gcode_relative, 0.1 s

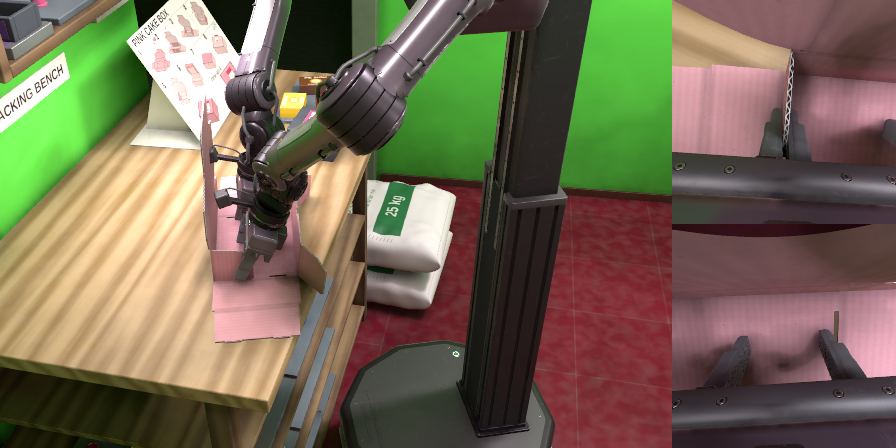R 447 -41 847, 27 0 -96, 0 -100 0, 70. L 454 112 851, 42 -2 -91, -5 -100 0, 3. Base. Camera 434 1208 1710, -11 -81 -57, -99 15 -2

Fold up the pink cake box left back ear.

T1 G91 G1 X0.0 Y0.0 Z0.0 A0.0 B0.0 C0.0 S70.0
T2 G91 G1 X-1.0 Y0.2 Z-0.5 A0.2 B1.8 C0.3 S0.5
